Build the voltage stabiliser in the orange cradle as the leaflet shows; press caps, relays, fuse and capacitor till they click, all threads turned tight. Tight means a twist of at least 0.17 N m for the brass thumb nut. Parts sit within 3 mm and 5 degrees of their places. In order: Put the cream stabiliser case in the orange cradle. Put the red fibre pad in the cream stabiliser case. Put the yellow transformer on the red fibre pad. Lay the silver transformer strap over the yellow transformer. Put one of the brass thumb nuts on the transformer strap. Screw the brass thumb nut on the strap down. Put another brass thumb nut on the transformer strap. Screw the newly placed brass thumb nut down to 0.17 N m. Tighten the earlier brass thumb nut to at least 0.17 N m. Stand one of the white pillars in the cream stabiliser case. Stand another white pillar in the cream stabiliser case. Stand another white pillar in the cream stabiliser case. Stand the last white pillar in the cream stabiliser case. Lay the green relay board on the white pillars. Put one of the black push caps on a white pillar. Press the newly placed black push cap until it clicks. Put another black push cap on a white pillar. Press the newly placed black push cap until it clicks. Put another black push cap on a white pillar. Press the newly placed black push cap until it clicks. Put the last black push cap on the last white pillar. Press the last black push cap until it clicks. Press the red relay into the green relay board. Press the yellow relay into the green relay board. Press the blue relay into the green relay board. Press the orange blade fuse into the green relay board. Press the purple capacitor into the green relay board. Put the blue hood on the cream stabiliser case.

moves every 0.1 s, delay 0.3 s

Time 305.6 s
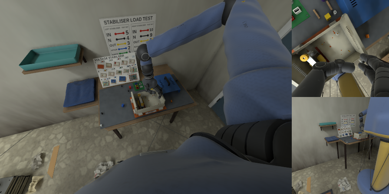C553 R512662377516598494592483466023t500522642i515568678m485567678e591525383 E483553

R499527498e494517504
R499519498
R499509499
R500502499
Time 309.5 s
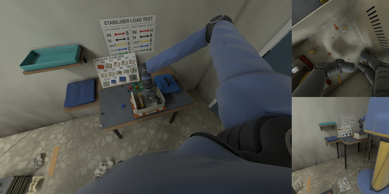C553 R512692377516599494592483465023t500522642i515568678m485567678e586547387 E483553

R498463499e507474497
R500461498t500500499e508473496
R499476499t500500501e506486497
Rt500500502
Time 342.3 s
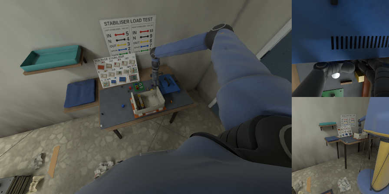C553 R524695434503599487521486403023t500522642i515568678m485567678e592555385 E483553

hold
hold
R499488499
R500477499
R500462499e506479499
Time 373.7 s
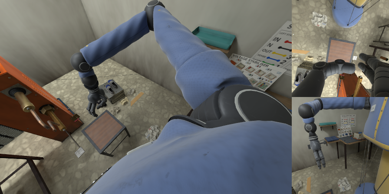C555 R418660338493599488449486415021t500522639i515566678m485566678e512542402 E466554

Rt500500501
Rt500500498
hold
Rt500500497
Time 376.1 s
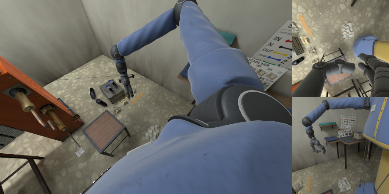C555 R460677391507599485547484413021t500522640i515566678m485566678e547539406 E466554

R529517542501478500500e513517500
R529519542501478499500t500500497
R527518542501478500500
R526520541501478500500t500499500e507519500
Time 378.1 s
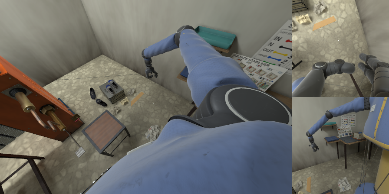C555 R517720478516599506589483543022t500522639i515566678m485566678e556567404 E466554

Rt500500501
Rt500500498
hold
Rt500500497
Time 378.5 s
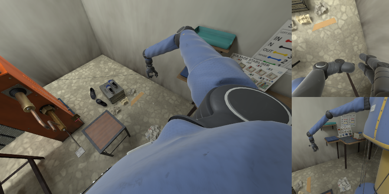C555 R518721480515599508588483545022t500522642i515566678m485566678e557568404 E466554

R499498498t500500499
hold
Rt500500501
Rt500500501
Rt500500502
Rt500500502
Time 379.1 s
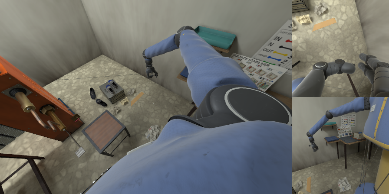C555 R517721480515599508588483545021t500522639i515566678m485566678e557568404 E466554

R500499499t500500502
R500503499t500500501e493510500
R500507499t500500498e493514500
R500510498e495519501
R500512499t500500497e495521501
R500516499e495524500
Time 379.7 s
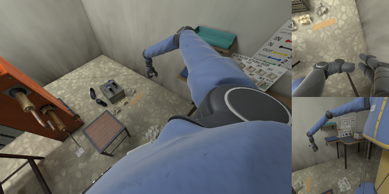C555 R517722480515599508588483545021t500522642i515566678m485566678e556568404 E466554

R500518499t500499500e494525500
R500521498t500500501e493528500
R500521498e493528500
R500518499t500500502e494525500
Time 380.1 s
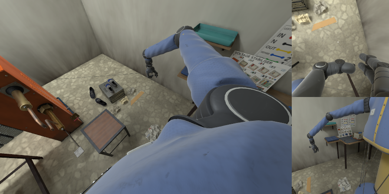C555 R517721480515599508588483545021t500522638i515566678m485566678e556568404 E466554

R500518499t500500502e494526500
R499516498t500500502e495524500
R500516498t500500501e495524500
R500515499t500500498e495523500
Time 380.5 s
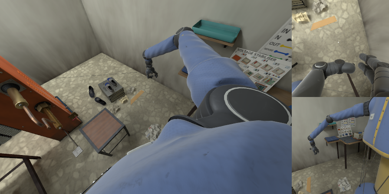C555 R518723480515599508588483545021t500522640i515566678m485566678e556569404 E466554

R500517499e494525500
R500515498t500500497e495523500
R500513499t500500499e495521500
R500514499e495522500
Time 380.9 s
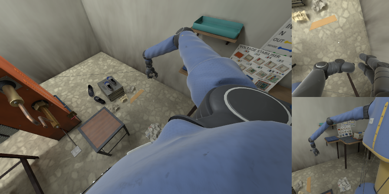C555 R517723480515599508588483545021t500522641i515566678m485566678e556569404 E466554

R500515498t500500501e495523500
R500514499t500500501e495522500
R500515499t500500502e495523500
R500515499t500500502e495524500
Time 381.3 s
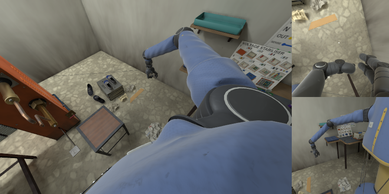C555 R517723480515599508588483545021t500522639i515566678m485566678e556569404 E466554

R500514499t500500502e495522500
R500514499t500500501e495522500
R500514498t500500498e495522500
R500512499t500499497e495520500
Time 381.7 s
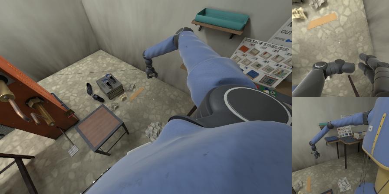C555 R517723480515599508588483545021t500522641i515566678m485566678e556570404 E466554

R500512499e494519501
R500515499t500500499e495523500
R500516499e495525500
R500513499t500500501e496521500
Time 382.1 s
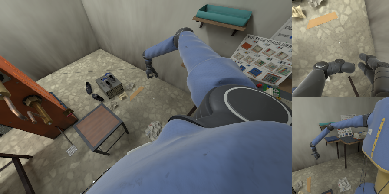C555 R517723480515599508588483545021t500522640i515566678m485566678e556570404 E466554

R500514499t500500501e494521501
R500517499t500500502e495525500
R500517499t500500502e495525500
R500514499t500500502e496522500
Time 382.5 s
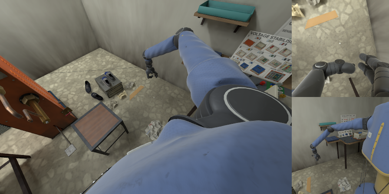C555 R517723480515599508588483545022t500522639i515566678m485566678e556569404 E466554

R500515499t500500501e495523500
R500515499t500500497e495523500
R500514499t500500497e496522500
R500515499e496523500
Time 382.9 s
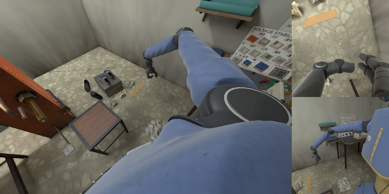C555 R517723480515599508588483545022t500521641i515566678m485566678e556569405 E466554

R500516499e495524500
R500515499e495523500
R500515499e495522500
R500515499t500500501e495523500
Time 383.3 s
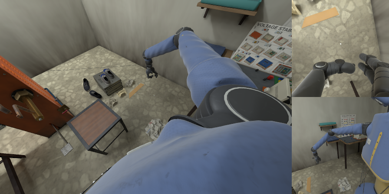C555 R517723480515599508588483545022t500522639i515566678m485566678e556569405 E466554

R500514499t500500502e496521500
R500515499t500500502e495523501
R500517499t500500502e496525500
R500517499t500500501e496525500
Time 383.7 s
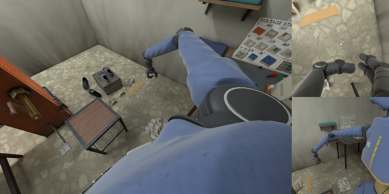C555 R517723480515599508588483545022t500522639i515566678m485566678e555570405 E466554

R500516499t500500498e495523500
R500515499e495523500
R500513499t500500497e496521500
R500513499t500500499e496521500
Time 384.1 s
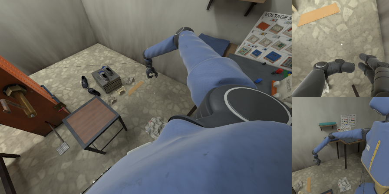C555 R517723480515599508588483545022t500522642i515566678m485566678e556569405 E466554

R500514499e496521500
R500515499t500500501e495522500
R500514499e495521500
R500512500t500500502e496519500
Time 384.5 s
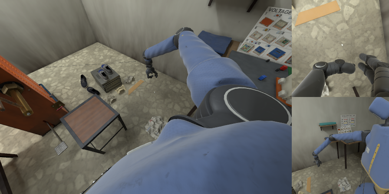C555 R517723480515599508588483545021t500522638i515566678m485566678e556570405 E466554

R500512499t500500502e497521501
R500510499t500500502e498520501
R500506500t500500501e497516500
R500502500t500500498e496511500
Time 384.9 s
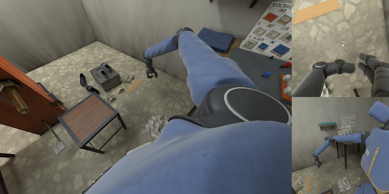C555 R517723481515599508588483545021t500522640i515566678m485566678e556569405 E466554

hold
Rt500500498
hold
hold
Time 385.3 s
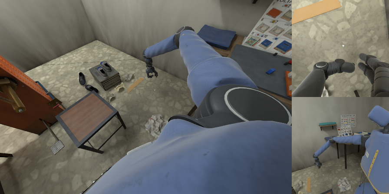C555 R517721481515599508588483545021t500522641i515566678m485566678e556568405 E466554

hold
R500499499t500500501e495506501
R500502499t500500502e495509501
R500506499t500500502e496513500
R500511500t500500502e495519500
R500517500t500500501e494524500
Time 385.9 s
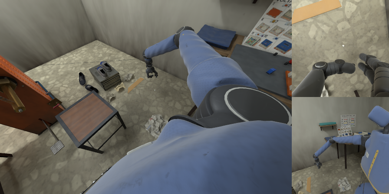C555 R517721481515599508588483545021t500522639i515566678m485566678e556568405 E466554

R500522499t500500498e494527500
R500521499t500499497e495527500
R500518499e496525500
R500516499e496523500
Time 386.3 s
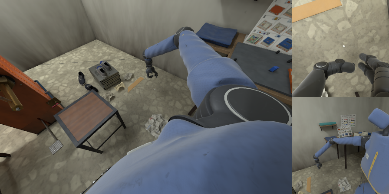C555 R517722481515599508588483545021t500522642i515566678m485566678e556569405 E466554

R500515499e496522500
R500515500e496523500
R500516500t500501501e496524500
R500516499t500501502e496523500
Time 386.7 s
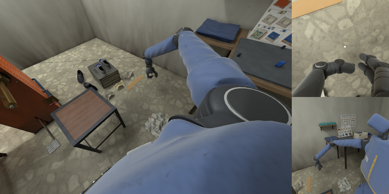C555 R518723481515599508588483545022t500521639i515566678m485566678e555569405 E466554

R500515499e496522500
R500513499t500500502e497521500
R500515499t500500501e496522500
R500514500t500500498e496522500
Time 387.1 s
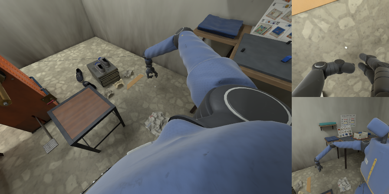C555 R517723481515599508588483545022t500522640i515566678m485566678e555569405 E466554

R500515500e495522500
R501513500e497520500
R501516499e496523500
R500513499e497520500
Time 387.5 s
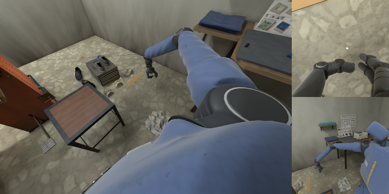C555 R517723481515599508588483545021t500522641i515566678m485566678e555570405 E466554

R499514499e496521500
R500514500t500500501e496522500
R500514500t500500502e496521500
R500515500t500500502e496522500
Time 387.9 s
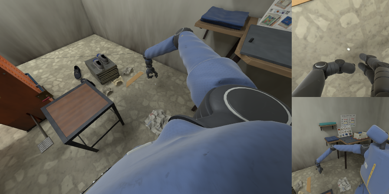C555 R518723481515599508588483545021t500522639i515566678m485566678e555570405 E466554

R500516499t500500502e496523500
R500514499t500500501e497521500
R500512500t500500498e497521501
R500510500e499519500
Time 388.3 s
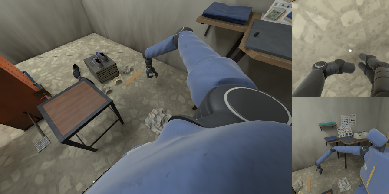C555 R518723481515599508588483545021t500522641i515566678m485566678e555569405 E466554

R500505499t500500497e498513501
Re498506500
Rt500499500
Rt500500501
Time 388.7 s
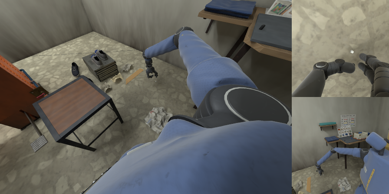C555 R518722481515599508588483545021t500522640i515566678m485566678e556569405 E466554

hold
R500499500t500500502
Rt500500502
Rt500500502
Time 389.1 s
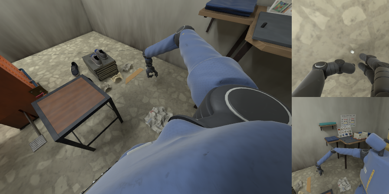C555 R518721481515599508588483545022t500522639i515566678m485566678e556568405 E466554

Rt500500501
Rt500500498
hold
Rt500500497
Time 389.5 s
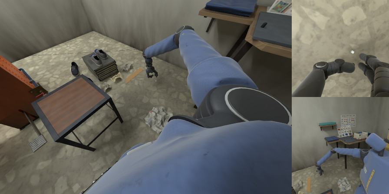C555 R518721481515599508588483545021t500522640i515566678m485566678e556568405 E466554

Rt500500499
hold
Rt500500501
R501498500t500500501
Rt500500502
Rt500500502
R500498500t500500502
Rt500500501
R500499501500501499500t500500498
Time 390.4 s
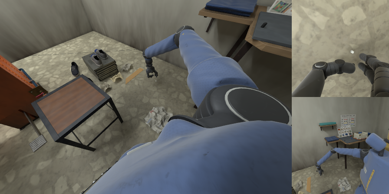C555 R518721481515599508588483545021t500522640i515566678m485566678e556568405 E466554

R500505503501506498500
R501513507501511497500t500499497
R502518510501514496500
R502520510501516496500t500499500
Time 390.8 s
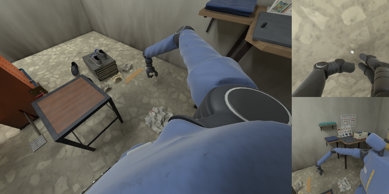C555 R518721481515598508588483544021t500522641i515566678m485566678e556568406 E466554

R502519510502517495500t500500501
R502519510502516495500
R501516508501513496500t500501502
R503512506501511497500
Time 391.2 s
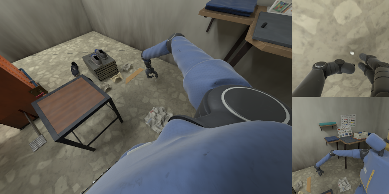C555 R519728485521598505594478526022t500521638i515566678m485566678e544578404 E466554

R504511505501510496500t500500502e446550474
R498508505501508497500t500500501e449547472
R493504503502506498500t500500498e470525484
Re491507495
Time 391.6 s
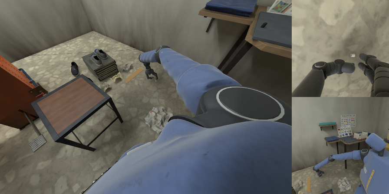C555 R520736489527596500596473506021t500522641i515566678m485566678e526595399 E466554

R502498498
R501498498500500500500
hold
hold
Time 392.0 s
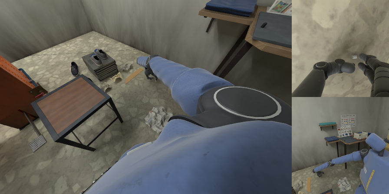C555 R520739490530595499595470496021t500522640i515566678m485566678e514604393 E466554

Rt500500501
Rt500500502
Rt500500502
R501496497t500500502e503497502
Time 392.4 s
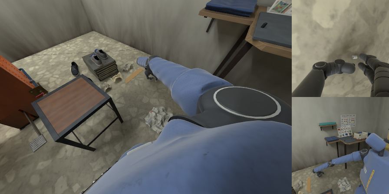C555 R520740490530595498595470496021t500522640i515566678m485566678e513605392 E466554

R501496496t500500501e504496503
R501496497t500500498e501502499
Re498508496
Rt500500497
hold
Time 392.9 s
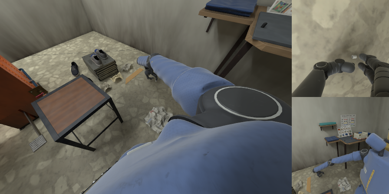C555 R520739490530595499595470496021t500522642i515566678m485566678e514602394 E466554

Rt500499500
Rt500500501
hold
Rt500500502
Rt500500502
Rt500500502
Rt500500501
R501497498t500500498
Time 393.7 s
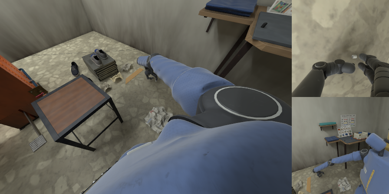C555 R520739490530595499595470496021t500522640i515566678m485566678e515602394 E466554

hold
Rt500500497e504501503
R501496498t500500499e507498506
Re508499507
Rt500500501e507500506
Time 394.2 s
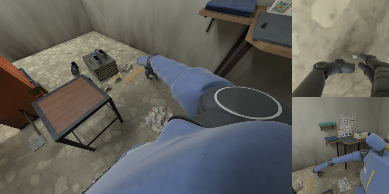C555 R520739490530595499595470497021t500522639i515566678m485566678e515602394 E466554

Rt500500501e508502507
R501497499t500500502e508502506
Rt500500502e508503506
Rt500500502e508505505
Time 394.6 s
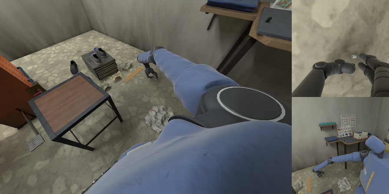C555 R520733490530595499595470496021t500522639i515566678m485566678e520592398 E466554

Rt500500501e507506504
Rt500500498e506507504
R501497499e505508503
Rt500499497e505509503
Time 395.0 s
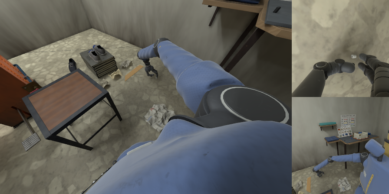C555 R520724490530595499595470497021t500522642i515566678m485566678e525581402 E466554

Re503509502
Rt500499500e502510501
R501498500t500500501e501509501
Re500509501
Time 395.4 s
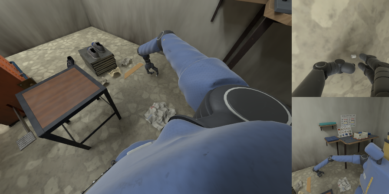C555 R520714490530595499595470497022t500522639i515566678m485566678e530572405 E466554

R500499499t500501502
Re498508500
Rt500500502
Rt500500501
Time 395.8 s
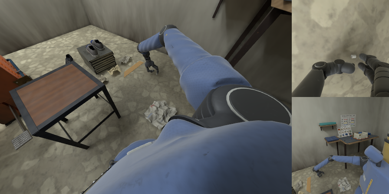C555 R520708490530595499595470497022t500521639i515566678m485566678e533566406 E466554

Rt500500498
hold
hold
hold
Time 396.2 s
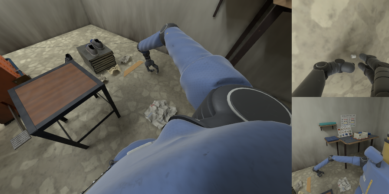C555 R520706490530595499595470497022t500522642i515566678m485566678e534565406 E466554

R498500498501498499500
R495502497501497499500e497510499
R494503497500496499500t500500501e497513497
R496504497500497499500t500500502e497513497
R498504498501498500500t500500502e499513499
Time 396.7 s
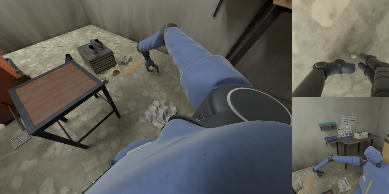C555 R520707489530595500595470498021t500522639i515566678m485566678e533565406 E466554

R499504499t500500502e499515499
R500505500500500500500t500500501e496517497
R500506499t500500498e494518498
R500502500
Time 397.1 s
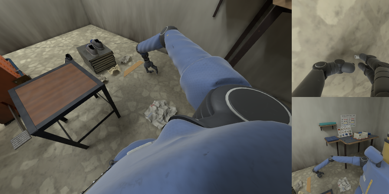C555 R518710489531595501595469502022t500522641i515566678m485566678e534568406 E466554

Rt500500497
hold
Rt500499500
Rt500500501
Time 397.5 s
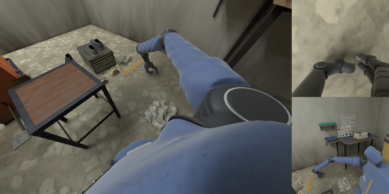C555 R518712489531595501595469502021t500522639i515566678m485566678e534572405 E466554

hold
R500498500t500500502
R499499501t500500502
Rt500500502
R500498500t500500501
Rt500500498
hold
